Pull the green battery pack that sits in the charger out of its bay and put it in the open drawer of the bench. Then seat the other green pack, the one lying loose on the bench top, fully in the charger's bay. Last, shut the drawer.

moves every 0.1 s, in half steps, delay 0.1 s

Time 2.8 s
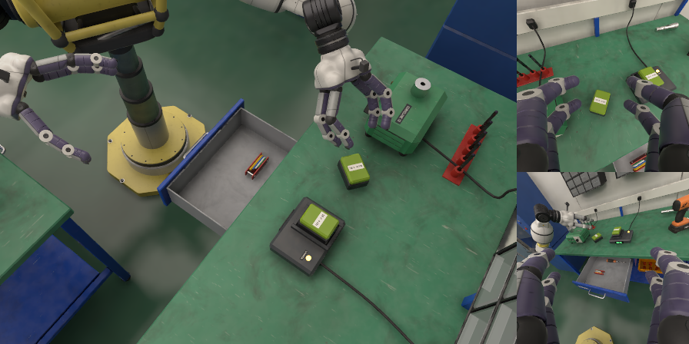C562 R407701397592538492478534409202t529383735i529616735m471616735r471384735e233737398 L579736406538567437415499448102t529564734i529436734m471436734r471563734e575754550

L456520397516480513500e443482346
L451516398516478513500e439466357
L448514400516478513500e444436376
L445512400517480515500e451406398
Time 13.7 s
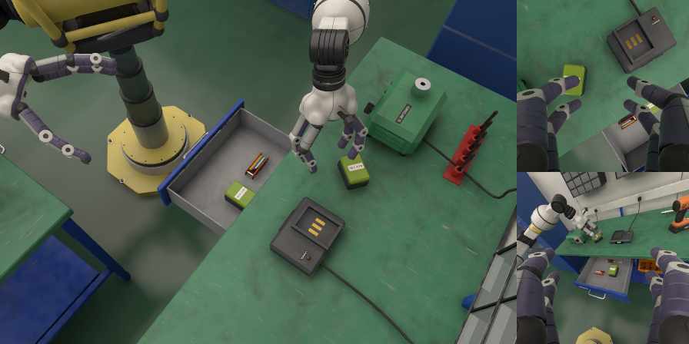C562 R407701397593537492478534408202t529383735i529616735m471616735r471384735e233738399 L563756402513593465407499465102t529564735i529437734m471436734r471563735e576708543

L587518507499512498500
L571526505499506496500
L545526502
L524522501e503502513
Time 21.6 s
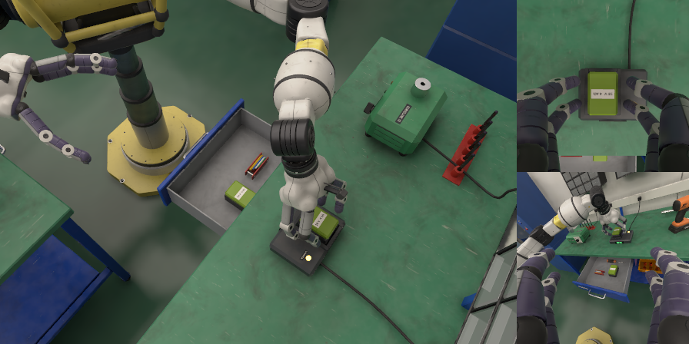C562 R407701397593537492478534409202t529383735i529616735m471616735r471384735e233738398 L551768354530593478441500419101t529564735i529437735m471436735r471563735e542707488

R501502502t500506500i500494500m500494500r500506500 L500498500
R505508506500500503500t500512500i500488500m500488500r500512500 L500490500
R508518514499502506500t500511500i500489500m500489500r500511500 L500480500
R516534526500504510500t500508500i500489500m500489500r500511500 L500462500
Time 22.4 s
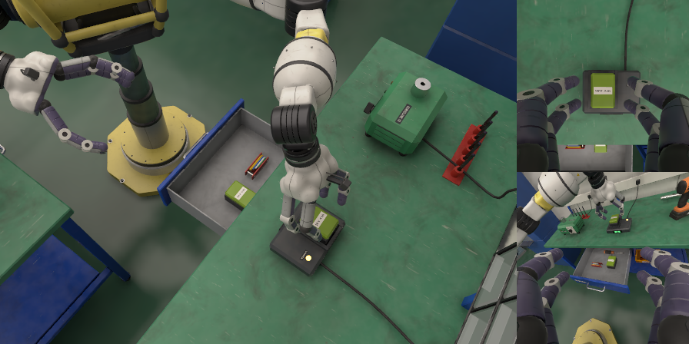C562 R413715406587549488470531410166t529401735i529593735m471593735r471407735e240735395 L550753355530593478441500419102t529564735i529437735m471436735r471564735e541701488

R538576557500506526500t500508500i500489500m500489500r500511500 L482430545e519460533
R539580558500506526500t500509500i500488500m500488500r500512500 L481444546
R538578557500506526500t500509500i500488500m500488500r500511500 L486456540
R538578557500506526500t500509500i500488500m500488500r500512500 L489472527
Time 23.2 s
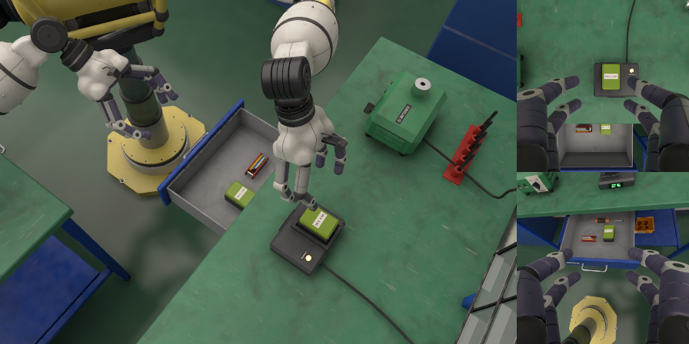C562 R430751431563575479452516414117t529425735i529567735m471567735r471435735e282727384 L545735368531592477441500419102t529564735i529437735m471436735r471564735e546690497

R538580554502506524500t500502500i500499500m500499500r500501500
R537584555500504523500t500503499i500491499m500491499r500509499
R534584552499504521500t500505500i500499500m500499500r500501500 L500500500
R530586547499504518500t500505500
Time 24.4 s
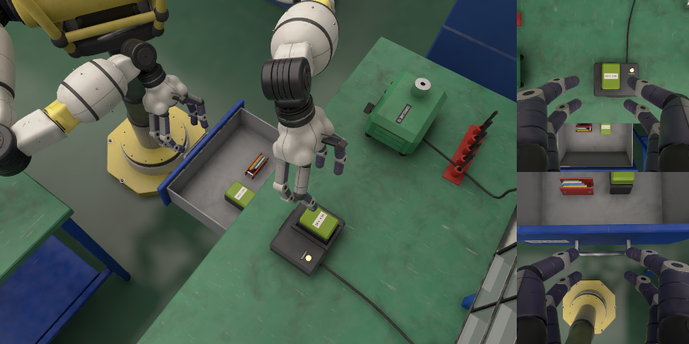C562 R445809452534591475442499419102t529436734i529563735m471564735r471437735e331741392 L545735368530593478441500419102t529564735i529437735m471436735r471564735e546690497

R511508488
R505500493
hold
hold
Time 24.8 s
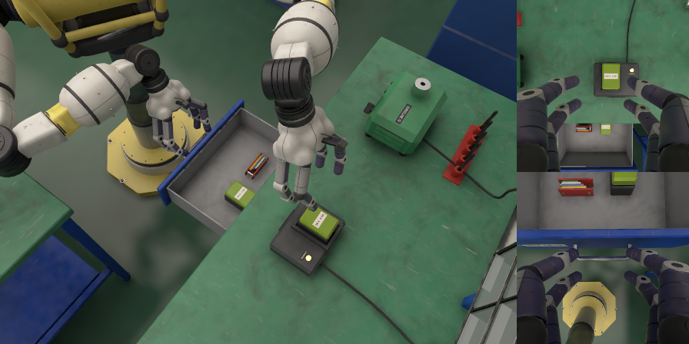C562 R447811450534591475442500418102t529436734i529563735m471564735r471437735e331743392 L545735368530593477441500419102t529564735i529437735m471436735r471564735e546690497

R504500499
R511500494
R522500485
R534500475
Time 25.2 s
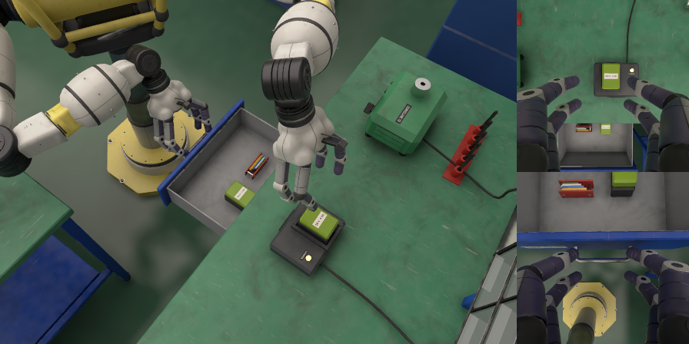C562 R449811449534591475442500418102t529436734i529563735m471564735r471437735e331743392 L545735368530593478441500419102t529564735i529437735m471436735r471564735e546690497

R548500467
R568498453
R579498445
R583500441
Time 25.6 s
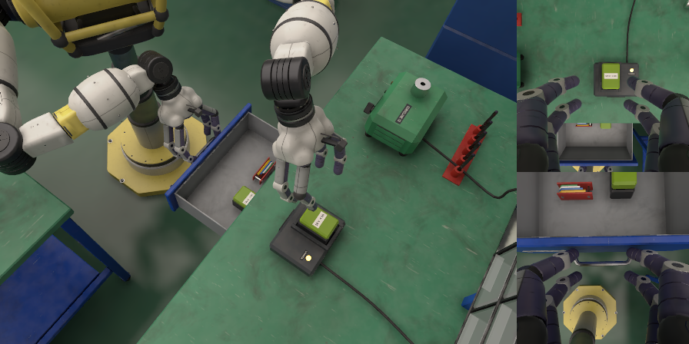C562 R459811441533591476441500419102t529436734i529564734m471564735r471437735e335742393 L545735368531593478441500419102t529564735i529437735m471436735r471564735e546690497

R582500442
R582500442
R582500442498498494500i500500501
R585500440
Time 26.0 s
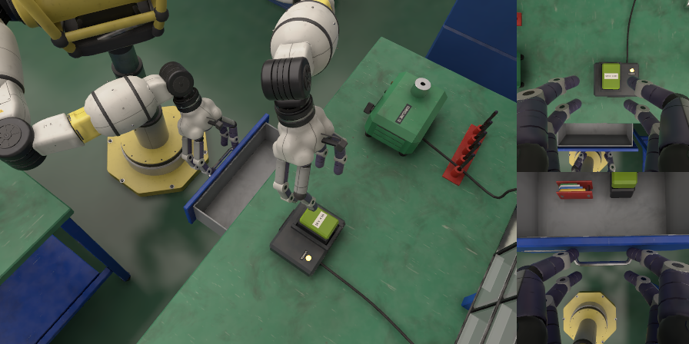C562 R476811430532591476441499419102t529436734i529564734m471564735r471437735e342740396 L545735368530593478441500419102t529564735i529437735m471436735r471564735e546690497

R583500441
R582500442498498494500
R580500443t501500501
R580500443i500501501
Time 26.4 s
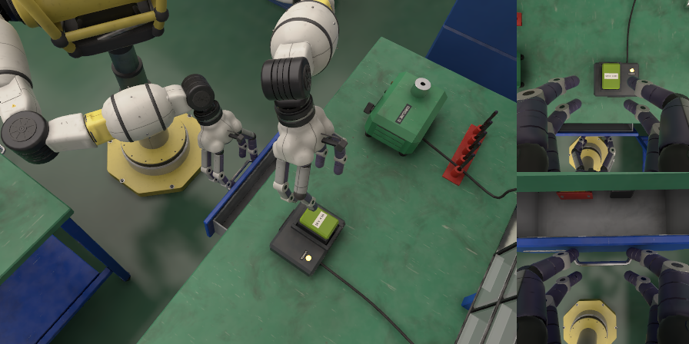C562 R493811418533591476441499419102t529436734i529564734m471564735r471437735e352739401 L545735368530593478441500419102t529564735i529437735m471436735r471564735e546690497

R571500448
R560500457
R549500466t501500500
R539500471
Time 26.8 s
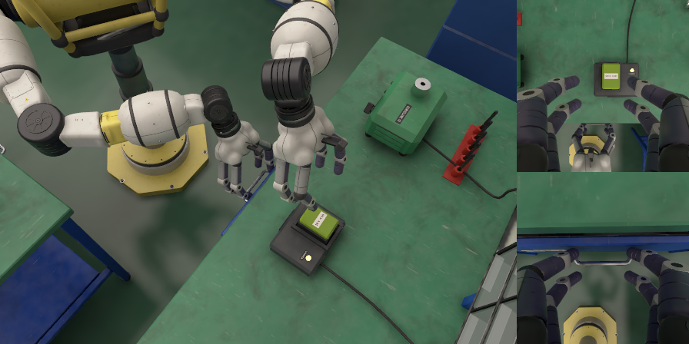C562 R506811408533591476442500419102t530437735i529564735m471564735r471437735e361737407 L545735368530593478441500419102t529564735i529437735m471436735r471564735e546690497

R530500476
R523500481t500499499
R518500488t500500499
R512500490i500501500
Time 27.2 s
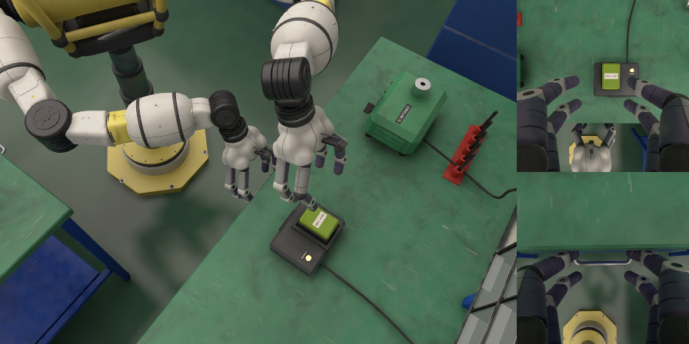C562 R511811404534591475441500419102t529436735i529564735m471564735r471437735e366737410 L545735368530593478441500419102t529564735i529437735m471436735r471564735e546690497

R511500488
hold
R511498488497498497500 L502502499
hold
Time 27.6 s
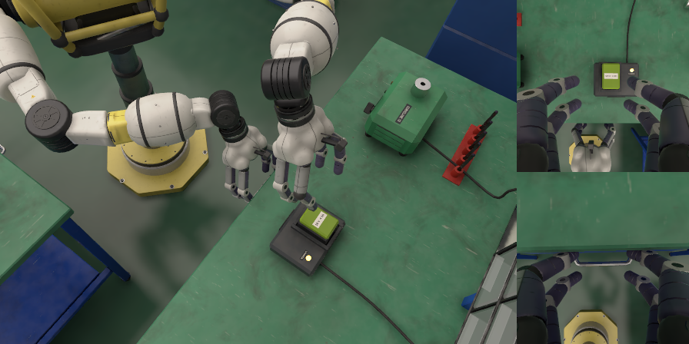C562 R511811404534591475441500419102t529436734i529564734m471564735r471437735e366737410 L545735368530593477441500419102t529564735i529437735m471436735r471564735e546690497

Rt502499501
R510498490t502493501i500506501m500506500r500494500
R503498495t503478500i500521500m500518500r500482500
R494496502t503473500i500526500m500518500r500482500e489508493
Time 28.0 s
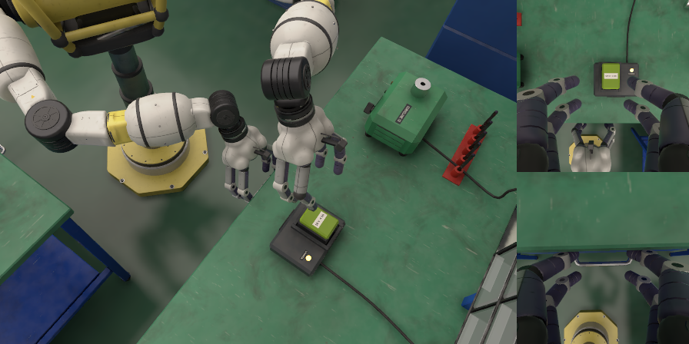C562 R511811404535590475441500419103t529435735i529564735m471567735r471433735e366737410 L545735368530593477441500419102t529564735i529437735m471436735r471564735e546690497

R476494514t502476499i500525499
R457490529t500490499i500507499
R446470538t499504500i500496500
R444454539t498509500i500493500 L500498500
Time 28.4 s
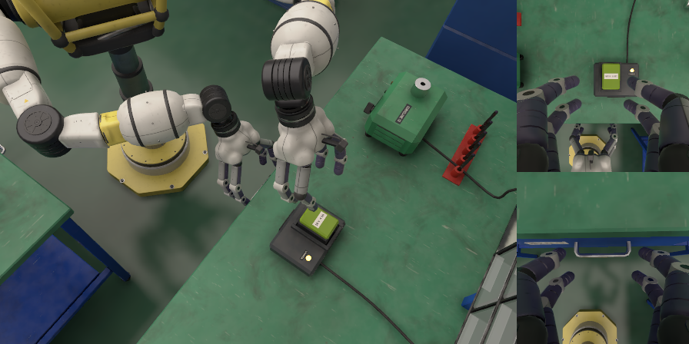C562 R505808409536590474442500419155t531408734i529589734m471582735r471418735e361738406 L545735368530593477441500419102t529564735i529437735m471436735r471564735e546691497

R452446533 L501500502
R466448525t499503500
R480464516
R486480508
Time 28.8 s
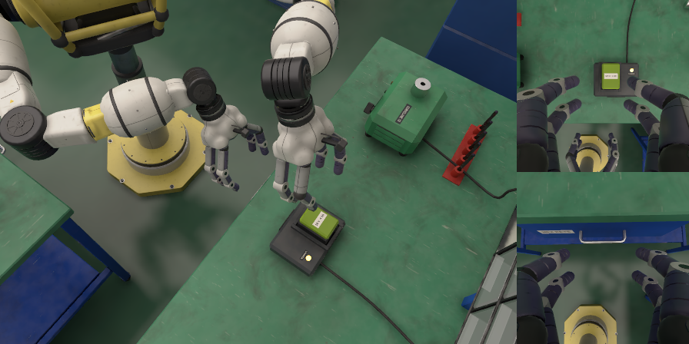C562 R496797415537589474442500419142t529417734i529584734m471583735r471418735e353733401 L545735368530593477441500419102t529564735i529437735m471436735r471564735e546690497

R493490503
hold
hold
hold
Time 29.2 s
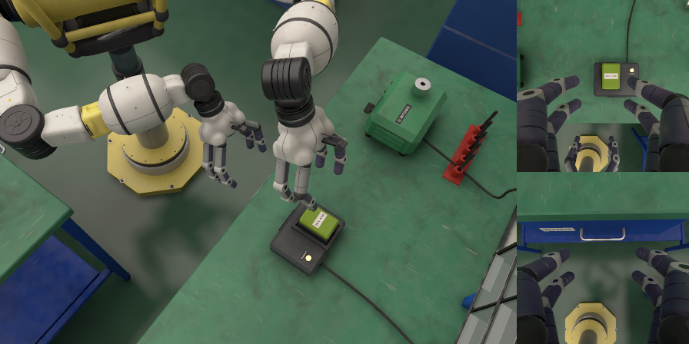C562 R495796416536590474442500419141t529417734i529584734m471583735r471418735e353731401 L545735368530593477441500419102t529564735i529437735m471436735r471564735e546690497

hold
hold
hold
hold
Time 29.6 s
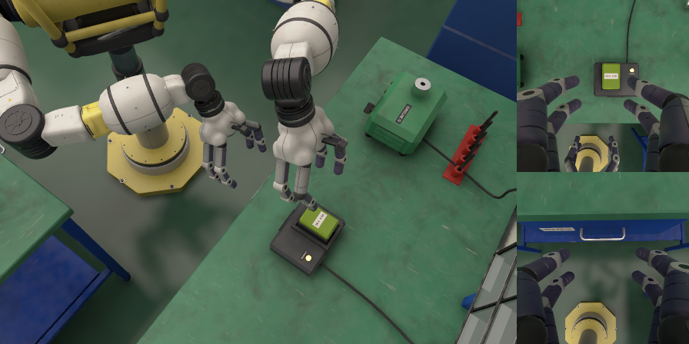C562 R495796416535590474442500419141t529417734i529584734m471583735r471418735e353731401 L545735368530593477441500419102t529564735i529437735m471436735r471564735e546690497

hold
hold
hold
hold
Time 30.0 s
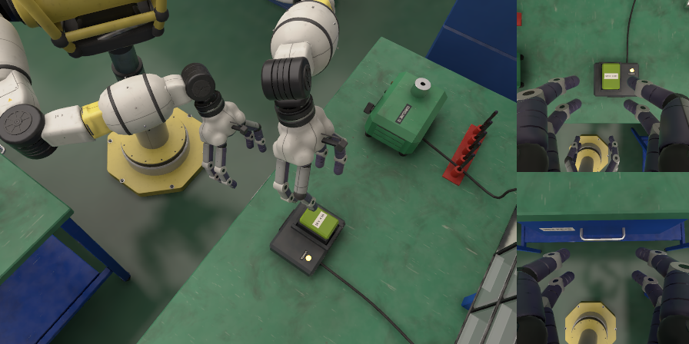C562 R495796416535590474442500419141t529417734i529584734m471583735r471418735e353731401 L545735368530593477441500419102t529564735i529437735m471436735r471564735e546690497

hold
hold
hold
hold
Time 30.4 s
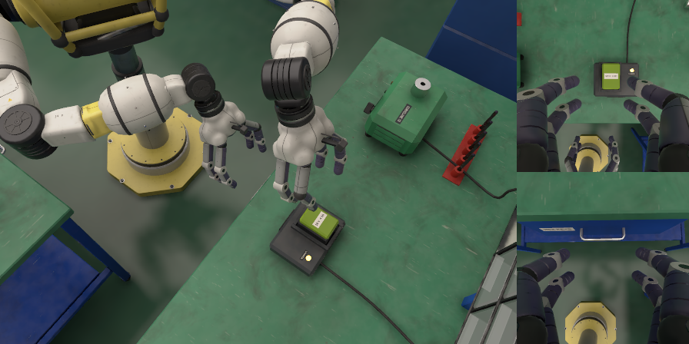C562 R495796416535590474442500419141t529417734i529584734m471583735r471418735e353731401 L545735368530593477441500419102t529564735i529437735m471436735r471564735e546690497

done
